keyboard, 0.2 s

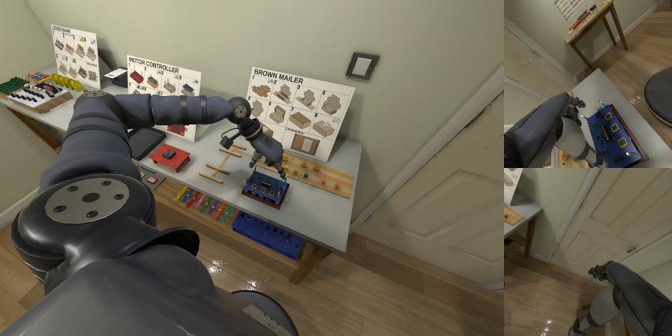R 545 290 -116, 0 100 0, 62 0 78, 96, tips 15 -12 123, 21 106 124, 4 106 125, -13 107 122, -28 104 102. L 51 499 399, 1 100 1, -90 0 43, 72, tips 15 12 123, 15 -106 123, 6 -44 75, -10 -40 66, -21 -39 60. Base. Head 38 50. Camera 622, 0 77 64, 100 0 0

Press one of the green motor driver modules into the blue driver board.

L> r4 w1 x11 thumb 0 -8 1 index 0 11 2
